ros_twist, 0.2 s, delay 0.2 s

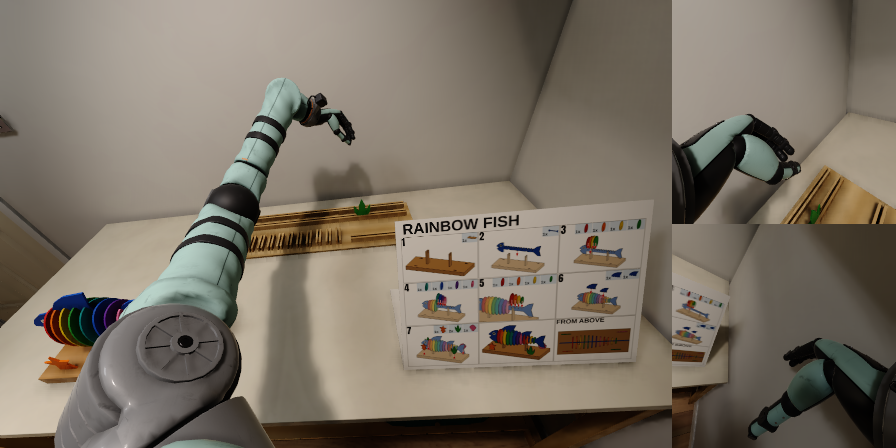R 523 -261 1178, 0 0 -100, 100 0 0, 81, tips 13 -11 103, 18 88 105, 3 89 106. L 639 544 1052, 27 -47 -84, -92 -39 -8, 10, tips 13 -28 104, 17 -51 105, 3 -51 105. Base. Head 45 33. Camera 149 64 1334, 49 59 -64, 70 -71 -12

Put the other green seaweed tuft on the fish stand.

right_twist: {linear: {x: 0.000, y: 0.000, z: 0.000}, angular: {x: 0.00, y: 0.00, z: 0.00}}
right_gripper: {position: 0.081}
right_thumb: {thumb_x: 0.000, thumb_y: 0.000, thumb_z: 0.000}
right_index: {index_x: 0.000, index_y: 0.000, index_z: 0.000}
right_middle: {middle_x: 0.000, middle_y: 0.000, middle_z: 0.000}
left_twist: {linear: {x: 0.000, y: 0.002, z: -0.134}, angular: {x: -0.03, y: 0.01, z: 0.21}}
left_gripper: {position: 0.011}
left_thumb: {thumb_x: 0.000, thumb_y: 0.000, thumb_z: 0.000}
left_index: {index_x: 0.000, index_y: 0.000, index_z: 0.000}
left_middle: {middle_x: 0.000, middle_y: 0.000, middle_z: 0.000}
cmd_vel: {linear: {x: 0.000, y: 0.000}, angular: {z: 0.00}}
head: {pan: 0.00, tilt: 0.00}
